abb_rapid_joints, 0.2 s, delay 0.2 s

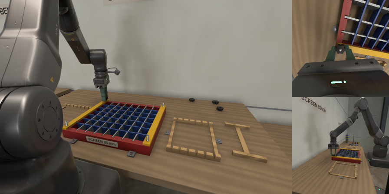R joints -26 47 82 0 51 98, 563 178 63, 0 0 -100, -95 -31 0, 32. Torso joints 495. Base. Camera -61 -279 345, 88 30 -36, 31 -95 -2
MoveAbsJ [-26.5,47.2,82.1,0.1,50.7,98.3], vmax, fine, tool0;
g_MoveTo 31.5;
Set_torso [495.2];
Set_base [0.0,0.0,0.0];

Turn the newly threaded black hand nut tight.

MoveAbsJ [-26.4,47.3,82.0,0.2,50.8,153.5], vmax, fine, tool0;
g_MoveTo 0.1;
Set_base [0.0,-0.1,0.0];
